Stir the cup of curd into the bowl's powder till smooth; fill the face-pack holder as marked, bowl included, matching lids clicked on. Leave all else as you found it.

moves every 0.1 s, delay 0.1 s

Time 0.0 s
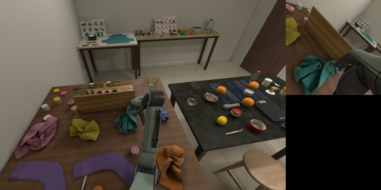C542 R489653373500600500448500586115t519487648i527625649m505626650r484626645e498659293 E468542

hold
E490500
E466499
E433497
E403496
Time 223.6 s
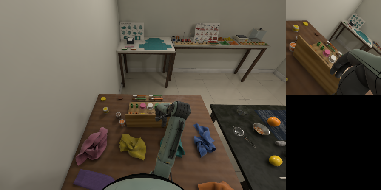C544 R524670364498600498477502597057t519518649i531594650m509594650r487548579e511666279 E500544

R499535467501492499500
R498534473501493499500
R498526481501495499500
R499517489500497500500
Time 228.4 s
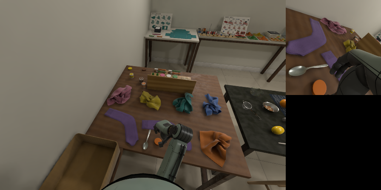C544 R524688349500600500464500593057t519518649i531594650m509594650r487548579e503672257 E500544

hold
R499501499
hold
hold
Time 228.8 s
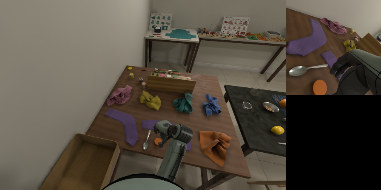C544 R523689348500600500464500593057t519518649i531594650m509594650r487548579e502672256 E500544

hold
R498508500
R496517500
R495524500
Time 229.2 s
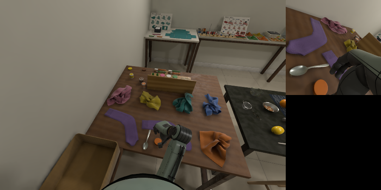C544 R523691348500600500464500593057t519518649i531594650m509594650r487548579e502672256 E500544

R495527500
R497522500
R498515500
R499508500
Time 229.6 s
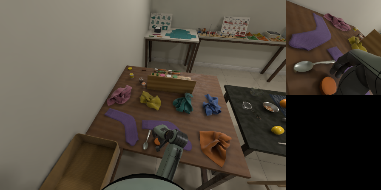C544 R521701348500600499464500593057t519518649i531594650m509594650r487548579e499673251 E500544

hold
hold
Rt500504500i500496500m500496500
Rt500506500i500494500m500495500
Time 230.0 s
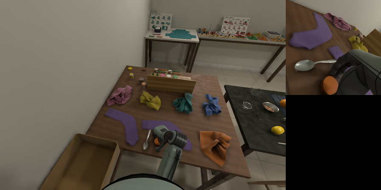C544 R521702349500600500464500593057t519518649i531594650m509594650r487548579e499673250 E500544

Rm500495500
Rt500505500i500494500m500495500
Rt500504500i500494500m500495500
Rt500505500i500493500m500495500
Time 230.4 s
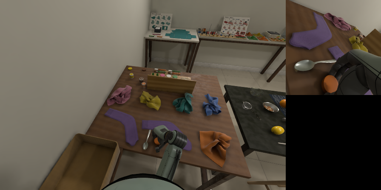C544 R521702349500600500464500593045t519524649i531588650m508587650r487548579e499673250 E500544

Rt500501500i500498500m500499500
Rt501511498i499494499m499496499r500500499
Rt502521495i498490497m499492497r500500497
Rt503529492i498485496m499488495r500500496
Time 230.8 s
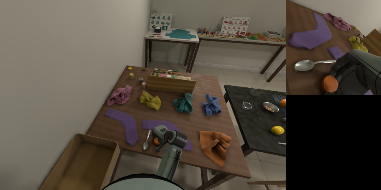C544 R521702349500600500464500593042t519525649i531586651m508585650r487548579e499673250 E500544

R500496500t502527493m500488496
R500488500t502527493i498483496m500487496r500500497
R497479501500499499500r500500497
R490474502500497500500r500500497
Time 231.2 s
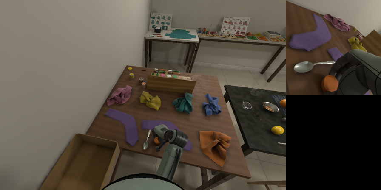C544 R521699348500600500464500593039t519527649i531586650m508584649r487548574e499673251 E500544

R478475503500494500500r500501497
R465481504500490500500r500501497
R460485505500489500500
R461487505500489501500r500501497
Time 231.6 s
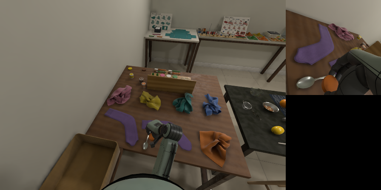C544 R509689350501600500453500588039t519527649i531586650m508584649r487549571e500672255 E500544

R467491504500491501500
R477494503500494501500
R487496502500497501500r500502499
hold
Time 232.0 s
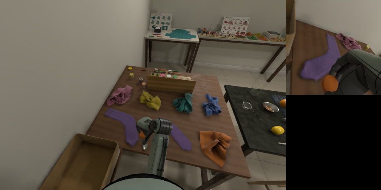C544 R497685352501600500443500582039t519527649i531586650m508584649r487550568e499672258 E500544

hold
hold
B500500498
B498500494
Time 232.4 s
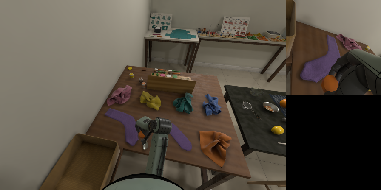C544 R496685352500600500443500582039t519527649i531586650m508584649r487552567e499672258 E500544

R500500500500499500500 B496500487
B494500480
B493500474
B491500468
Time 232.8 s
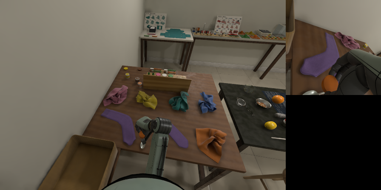C544 R496685352500600500442500582039t519527649i531586650m508584649r487552567e499672259 E500544

B489500462
R501500499500501500500 B487501457
B486501452
B484501448
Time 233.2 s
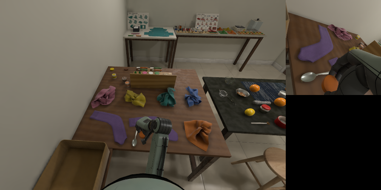C544 R496685351500600500443500582039t519527649i531586650m508584649r487552567e499672259 E500544

B483501444
Rt501527492 B483501441
R500499500 B482501438
B481501436
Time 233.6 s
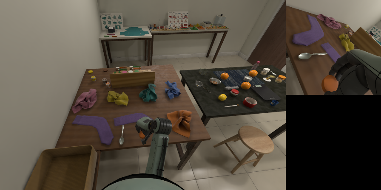C544 R496685352500600500443500582039t519527649i531586650m508584649r487552567e498672259 E500544

B481501434
B480501433
B480501433
R500500500 B480501434
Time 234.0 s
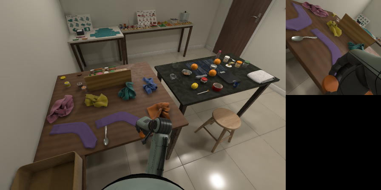C544 R496685352500600500443500582039t518527648i531586650m508584649r487552567e498672260 E500544

B481501434
B481501436
B482501439
B483501442
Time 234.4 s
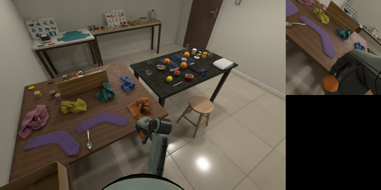C544 R496685352500600500443500582039t518527648i531586650m508584649r487552567e498672260 E500544

B484501445
B485501450
B487501455
R499500500 B488501460
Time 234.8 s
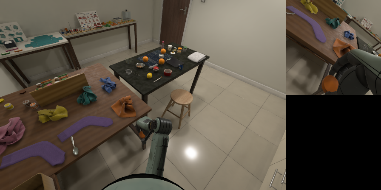C544 R496685352500600500443500582039t518527648i531586650m508584649r487552567e499672259 E500544

B490501465
B492501472
B493501478
Rt503527493 B495501484
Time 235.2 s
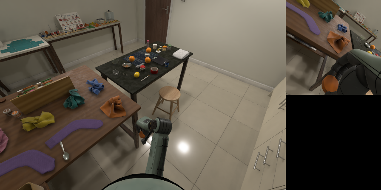C544 R496685352500600500443500582039t518527648i531586650m508584649r487552567e499672259 E500544

R499500500 B497501490
hold
B503501496
B510501491
